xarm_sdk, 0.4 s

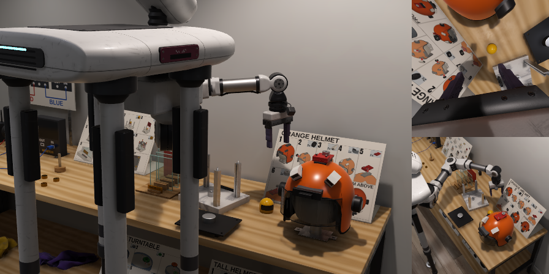R 768 -73 265, 4 -5 -100, -95 29 -6, 78. Base. Camera -840 -854 752, 80 55 -26, 57 -82 2
arm.set_servo_cartesian([768.0, -72.5, 264.9, -176.8, -2.1, -107.2])
arm.set_gripper_position(603)
base.move(0.0, 0.0, 0.0)

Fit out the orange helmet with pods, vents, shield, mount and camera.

arm.set_servo_cartesian([796.6, 30.7, 227.7, -175.2, -4.6, -73.5])
base.move(-0.2, 0.1, 0.0)
